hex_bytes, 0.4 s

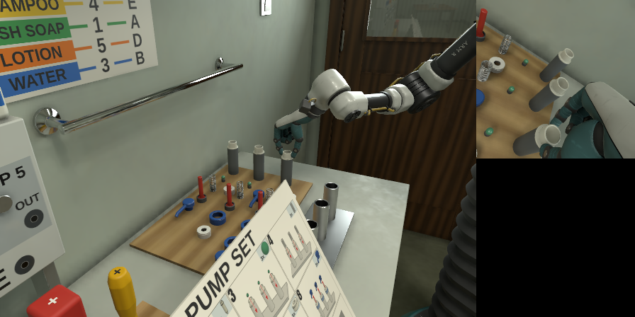R 131 398 875, 0 100 -1, -81 0 59, 12, tips 15 27 125, 15 65 126, 6 43 74, -10 40 66, -21 39 60. Base. Camera 515, -1 43 90, 100 3 0

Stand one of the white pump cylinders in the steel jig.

8038047D27F07ED800FFF8198B87C381C7507B88037FF7DA8018007D68098007D8800800800
